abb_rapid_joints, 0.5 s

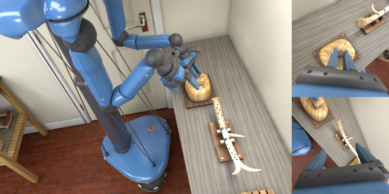R joints -11 -7 145 1 -110 108, 414 -150 333, 47 10 -88, 88 -15 46, 94. L joints -11 -14 114 12 -67 160, 453 102 152, 49 -28 -82, -50 -87 0, 21. Torso joints 815. Base. Camera 480 -820 1130, -23 60 -77, 97 15 -17
T_ROB_R: MoveAbsJ [-10.8,-6.7,145.3,0.5,-109.7,108.4], vmax, fine, tool0;
T_ROB_R: g_MoveTo 94.0;
T_ROB_L: MoveAbsJ [-10.8,-14.0,113.7,11.6,-66.8,159.5], vmax, fine, tool0;
T_ROB_L: g_MoveTo 20.7;
Set_torso [815.2];
Set_base [0.0,0.0,0.0];

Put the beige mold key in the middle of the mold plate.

T_ROB_L: MoveAbsJ [-10.7,-14.1,106.6,12.4,-59.8,157.8], vmax, fine, tool0;
T_ROB_L: g_MoveTo 0.8;
Set_base [0.0,-0.1,0.0];
